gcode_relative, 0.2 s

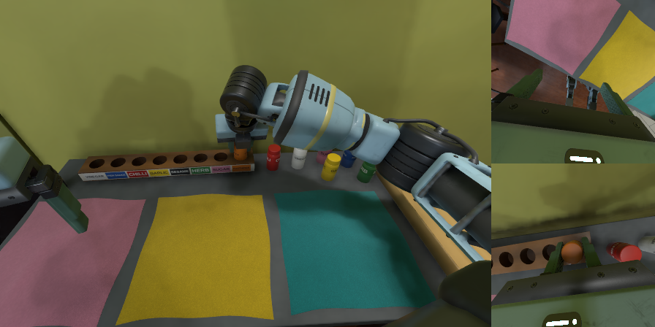R 652 -172 59, 41 -9 -91, -23 -97 0, 33. L 438 176 179, 0 0 -100, 0 -100 0, 110. Base. Head -20 43. Camera 220 -29 424, 69 -25 -68, -35 -94 0

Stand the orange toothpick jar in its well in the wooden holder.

T1 G91 G1 X0.0 Y0.0 Z0.0 A0.0 B0.0 C0.0 S48.2
